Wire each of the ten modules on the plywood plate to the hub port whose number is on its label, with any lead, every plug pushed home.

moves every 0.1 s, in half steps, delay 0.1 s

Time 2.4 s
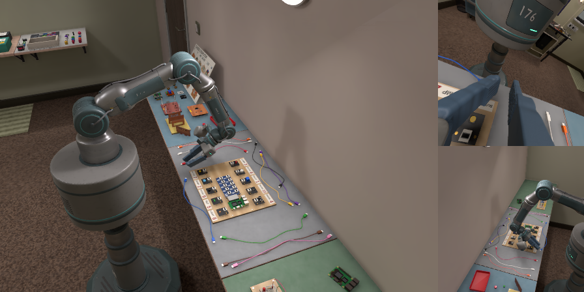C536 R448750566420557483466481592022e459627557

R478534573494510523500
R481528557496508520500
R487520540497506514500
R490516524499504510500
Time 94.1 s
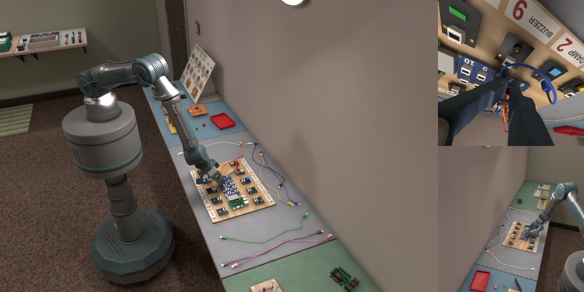C536 R493760539538586533442494581008e428623546

R504532501
R504534501
hold
hold
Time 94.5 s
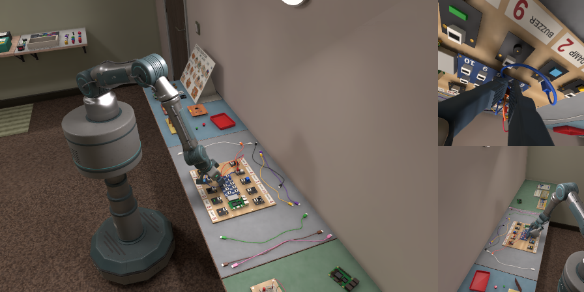C536 R493760539539586534442495581008e428624545

R500516500
R496502501498502506508
R495498503
R495496503
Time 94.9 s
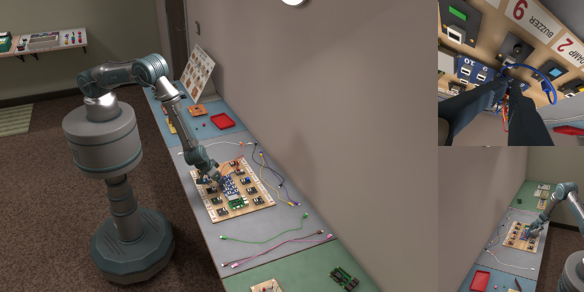C536 R493760539538586533442494581008e428623546

hold
hold
R494488500
R490480499
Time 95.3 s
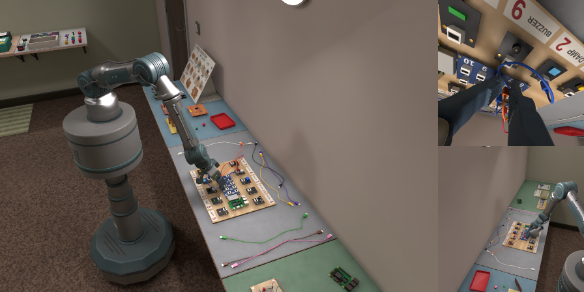C536 R493760540537587533442494581016e428622546

R484464497
R481450494500502500497
R485434495495506509500
R494428498490510518500
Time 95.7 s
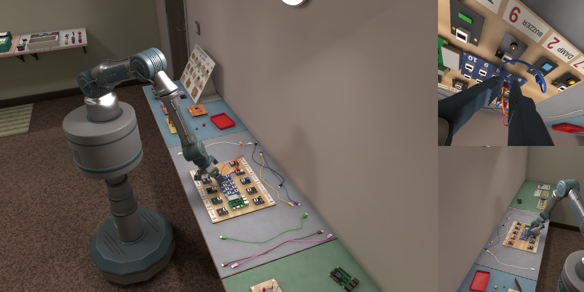C536 R490754539537587532443494582016e426616547

R504426506483512524500
R510434508482514528500
R514456509480514529500
R515484507480516529500
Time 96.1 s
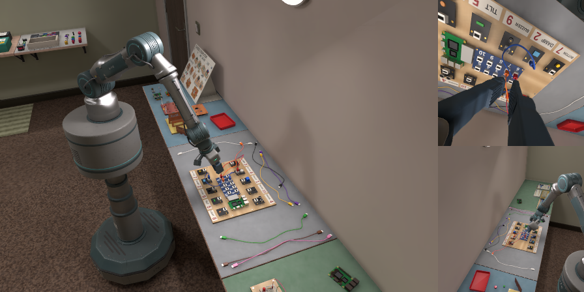C536 R491740539527594521450494587013e424604556

R512516508482516528500
R509534505483514526500
R505544504485512520500
R503544503489510515500
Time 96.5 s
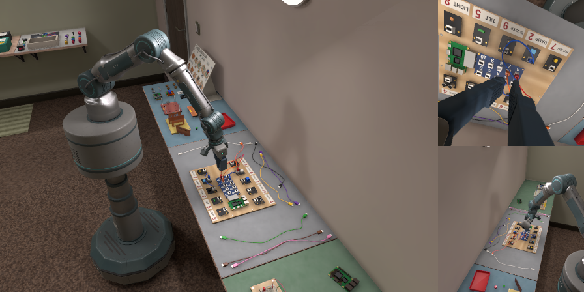C536 R494741541509599507460497592013e430607563

R499536502492506510500
R498524499496504507500
R498510499497502503500
R496504501
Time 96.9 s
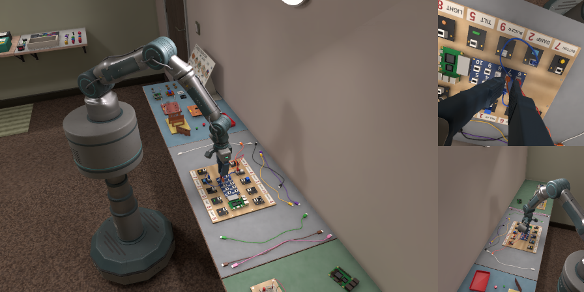C536 R495749541501600501465500594013e435614565

hold
R496498501
hold
R498500499
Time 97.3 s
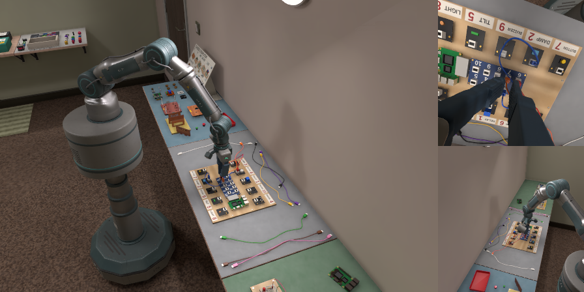C536 R495750541500600500466500594013e435615565

R498508499
R499514497
R499514496
R499508496
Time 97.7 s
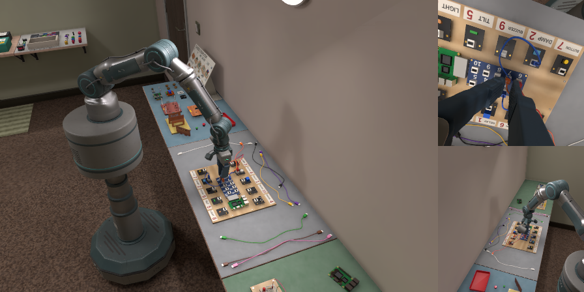C536 R495752541500600500466500594013e436616565

R499504496
R499502496
R499504496
R497508497
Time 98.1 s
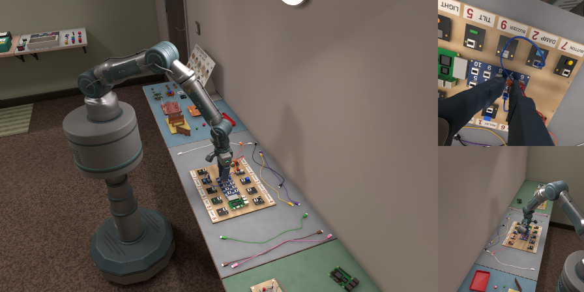C536 R495754540500600500466500594013e436618564

R496512499
R497514501
R498516499
R499522497
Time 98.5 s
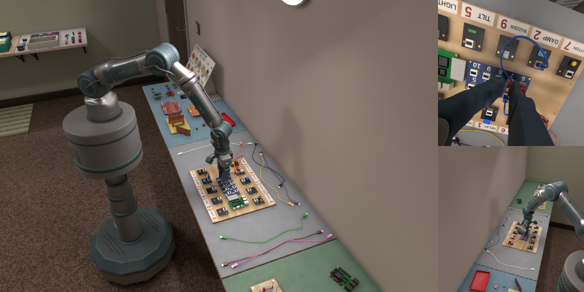C536 R495756540500600500466500594013e437619564

R499528497
R499532497
R499534497
hold
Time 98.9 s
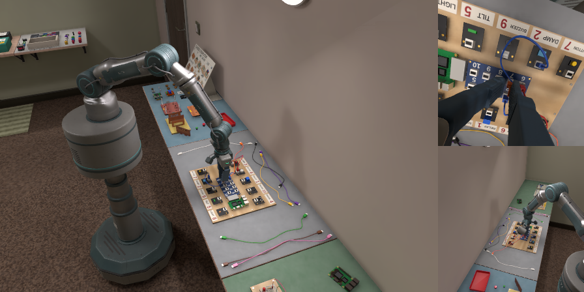C536 R495756540501600500466500594013e437621564

hold
R498518499
R497504501
R497494501
R497486501
R494478506
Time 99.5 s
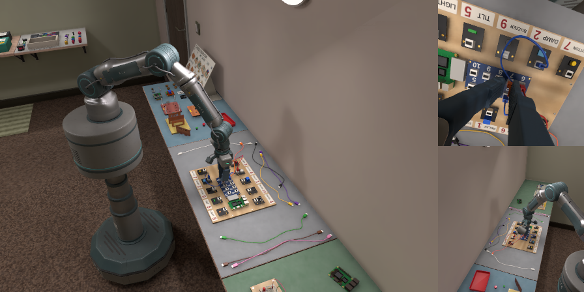C536 R495756540500600501466499594013e437620564

R493470508
R493468508
R496472505
R497482503
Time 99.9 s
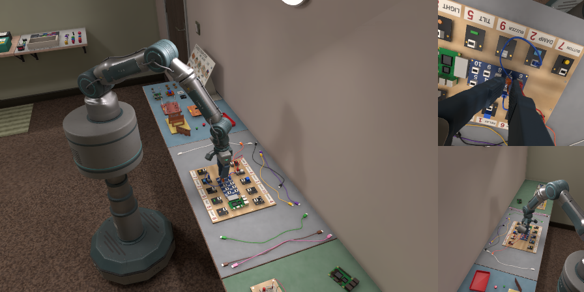C536 R495751541501600500466500594013e436616565

R497490501
hold
hold
hold
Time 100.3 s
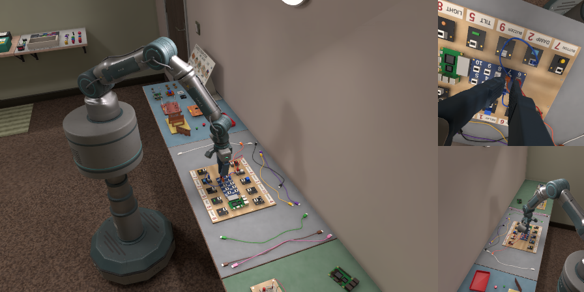C536 R495749541500600500466500594013e435614566

R499480502
R503460505
R516440516
R530434529
R552448551
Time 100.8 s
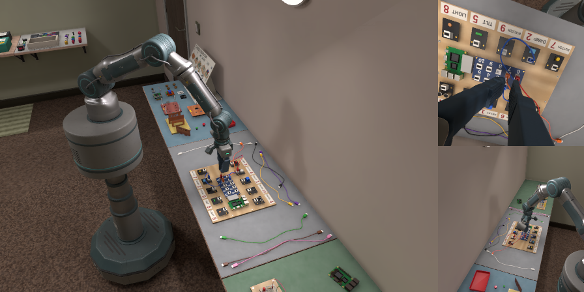C536 R496743542501600500466500594013e434610567

R566472567499500502500
R564512568
R549542556
R526558536
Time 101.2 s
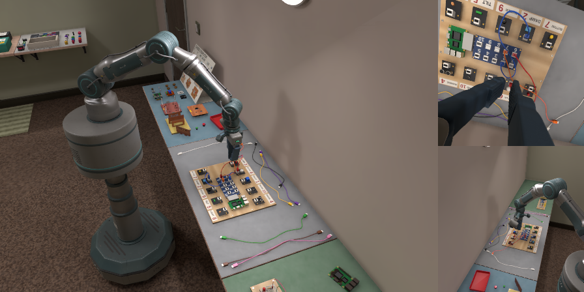C536 R508737554499600500466500594013e438612575

R511554518
R502540507
R499528504
R499512502
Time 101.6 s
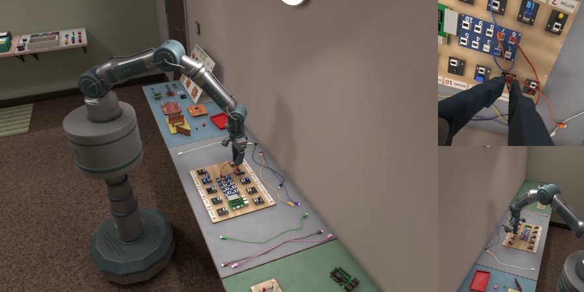C536 R512748559499600500466500594013e442621577

hold
hold
hold
R496506499
R496512499
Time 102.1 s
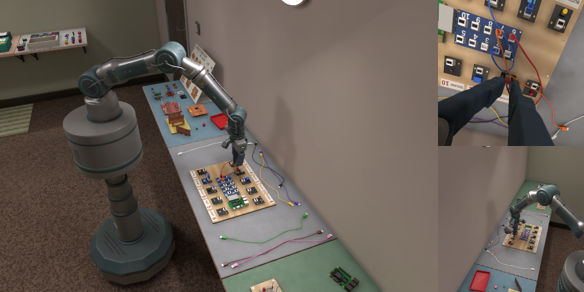C536 R512750559500600500466500594013e443623577

R497514497501498498500
R499510496
R499506496
R499502496
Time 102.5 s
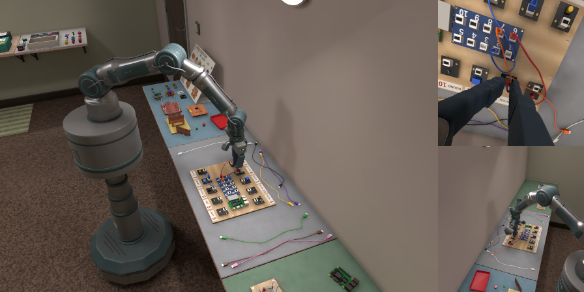C536 R512753559500600500465500594013e443624576

R499502496
R497506497
R496510499
R498512499
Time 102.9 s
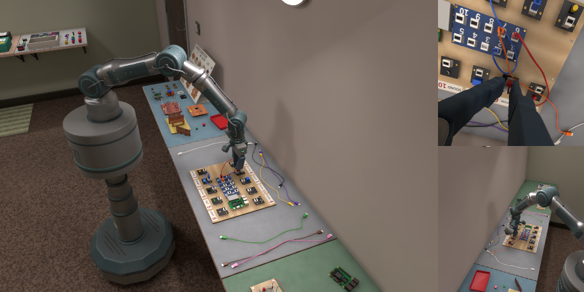C536 R513754558500600500465500594013e444626576

R498516499
R498520499
R499526497
R499534497
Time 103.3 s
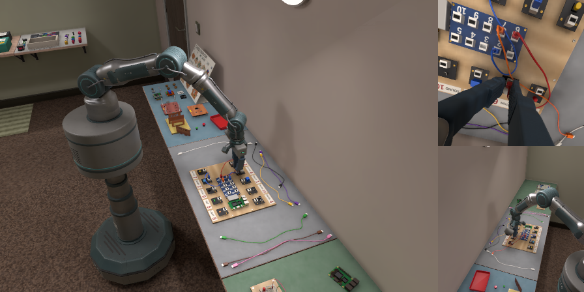C536 R513756558501600500465500594013e444628576

R499536496
hold
hold
R498520499
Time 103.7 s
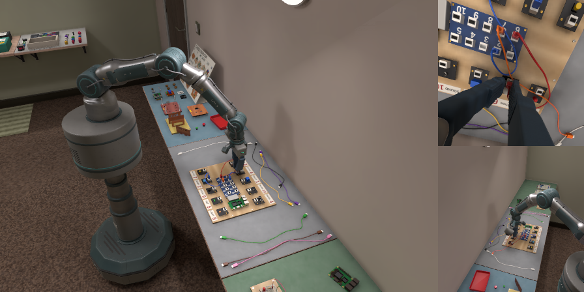C536 R512756558501600501465500594013e445629576

R497506501
R497496501
R497488501
R496478505
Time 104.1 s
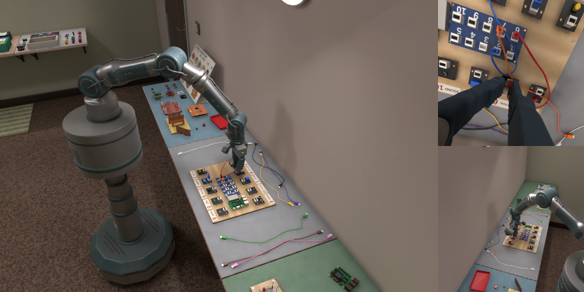C536 R513756558500600501465499594013e444628576

R495470509
R493468508
R494472506
R497480503
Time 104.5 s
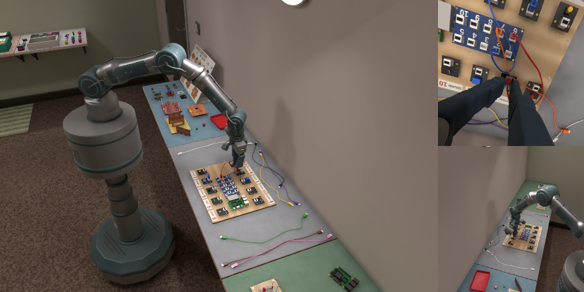C536 R512752559500600500465500594013e443623577

hold
hold
hold
hold
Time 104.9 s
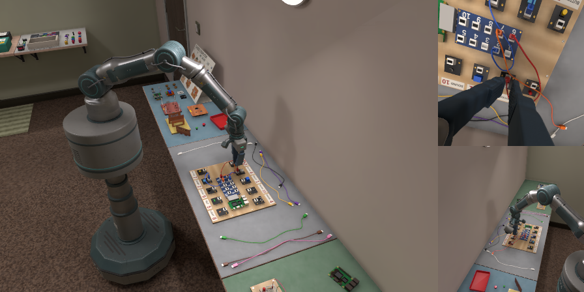C536 R512749560500600500465500594013e443622577

R497478501500494500503
R498460506500488500500
R500444513500480500500
R501442522500472500500
R507442530500464500500
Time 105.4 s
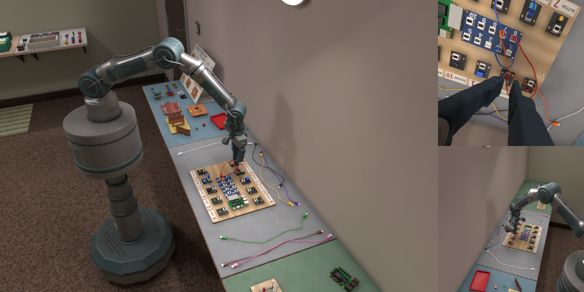C536 R512744561500600500458500591016e441618578

R506448538500460500500
R506460544499460502500
R507470547499458502500
R509480549500458500500
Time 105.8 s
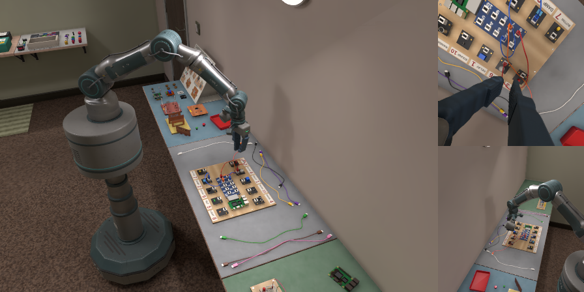C536 R514734568500600500436500577016e439612583

R509486549500458500500
R509496549500460500500
R511504550500460500500
R508514551502458501500
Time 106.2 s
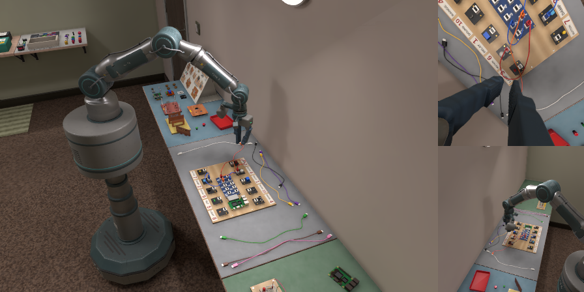C536 R516731578500600499416500555016e440611588

R508518551502458501500
R509526549500458500500
R509536549501460498500
R507546547501460498500
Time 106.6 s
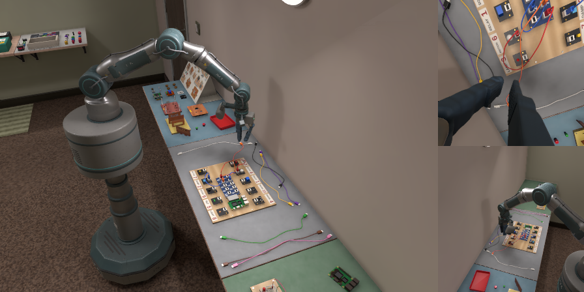C536 R519735588499600500404499528016e442614594

R508552545501460498500
R506558538500462500500
R504562533500466500500
R501558522500472500500
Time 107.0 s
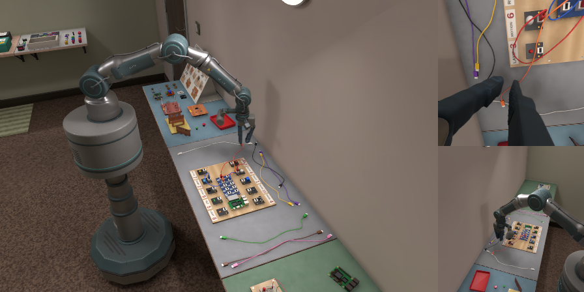C536 R521746597500600500400500501016e446622598

R499552515501478498500
R497538508501484498500
R499526504501490498500
R499510502
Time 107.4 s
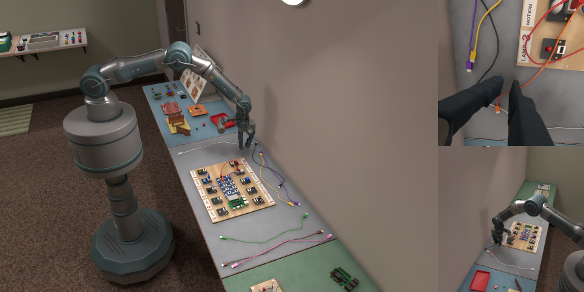C536 R521757600499600500401499484016e449631600

hold
R496498501500500500500
hold
hold
R498512499
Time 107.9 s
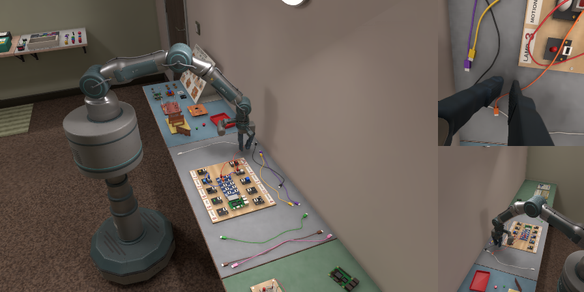C536 R521759600500600500402500482016e449632600

R498528499
R496534499
R497524501
R497512501
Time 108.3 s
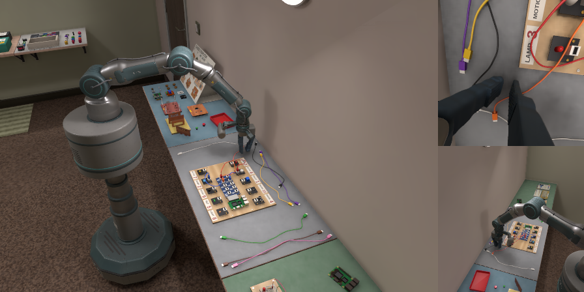C536 R521764600500600500402499482016e450636600

R496506501
R485502501
R472500503
R461498504
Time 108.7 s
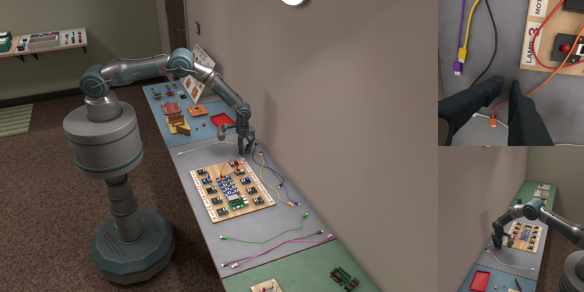C536 R521766600500600500402500482016e450637600

R459498503
R461498504
R461498504
R461498504
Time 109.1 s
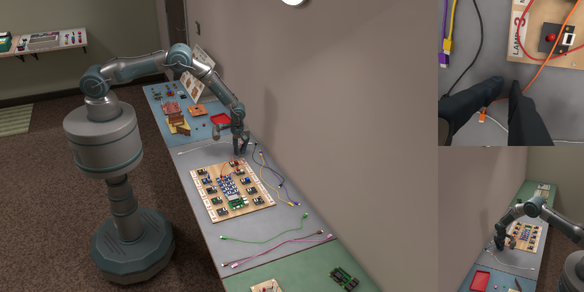C536 R514766601500600500402500482016e449632601

R461498502
R463498496
R465498492
R462498487
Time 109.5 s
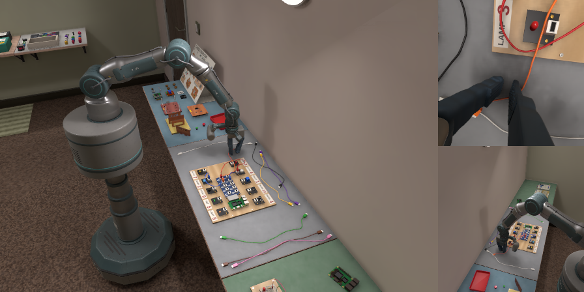C536 R507766601500600500402500482016e448627601

R464498488
R464498488
R464498488
R462498487
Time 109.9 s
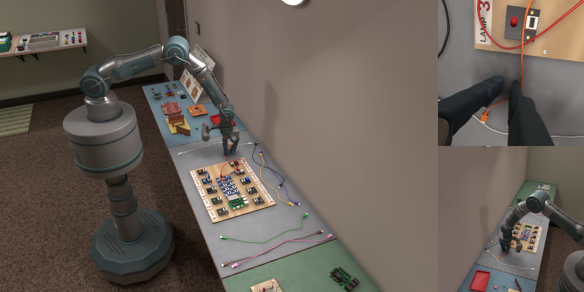C536 R501766599500600500402500482016e446623599

R464498488
R464496488
R464496488
R466496489
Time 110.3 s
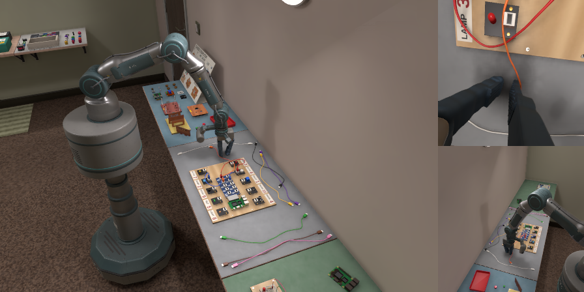C536 R494766597500600500402500482016e445620598

R469496492
R483492494
R498482499
R506466502
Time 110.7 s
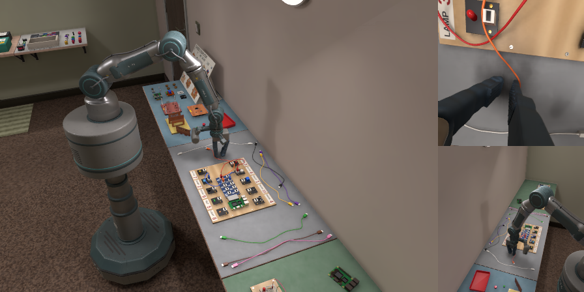C536 R488766595500600500402500482016e444617597

R507452504
R503462503
R499480502
R498496499
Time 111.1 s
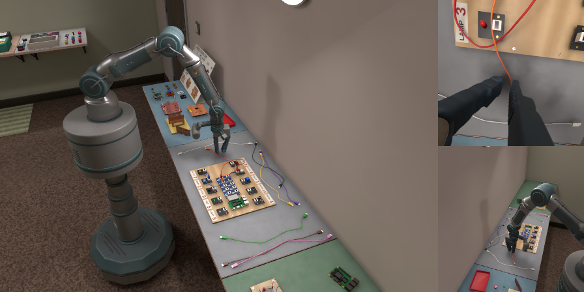C536 R490759595500600500402500482016e441612597

hold
hold
hold
hold
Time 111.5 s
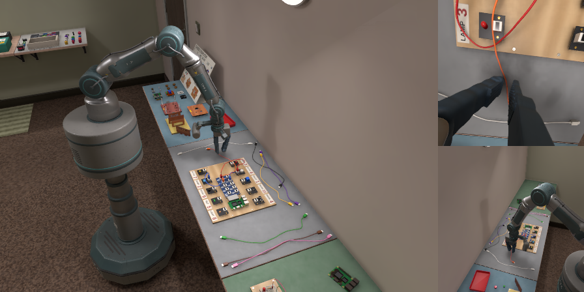C536 R490759595500600500402500482016e441612597

hold
R496482501501504504506
R493464502500510506500
R489440502499518510500
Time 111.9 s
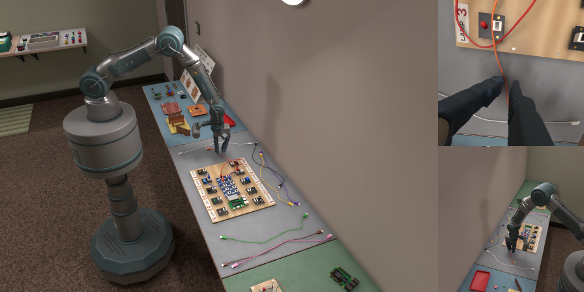C536 R490758595499600500401499483017e441612597

R482424504497522514500
R482404504498526518500
R483396507497528520500
R486398510497530520500
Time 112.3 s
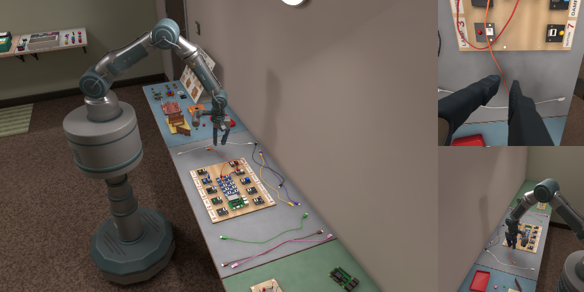C536 R487744596490600500401490497022e436604598

R492406512498528518500
R498424512499522516500
R501440511500518513500
R499460508501512509500
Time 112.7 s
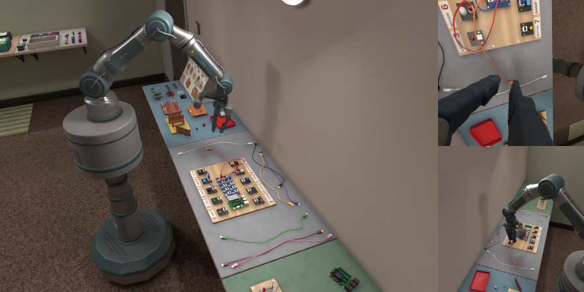C536 R486726598478598501404478516022e432597599

R500474506501508504500
R499486502
hold
hold
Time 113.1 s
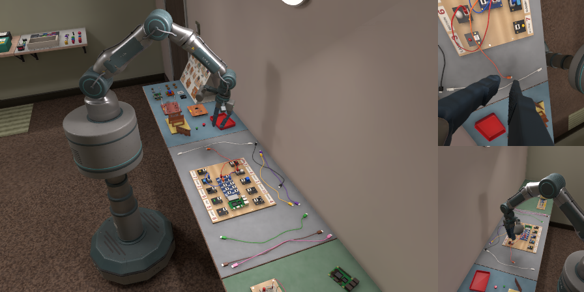C536 R487720599474597503406474522022e431596599

hold
R497502501
R497514501e504522501
R497530501e504540501
R496546501e504554501
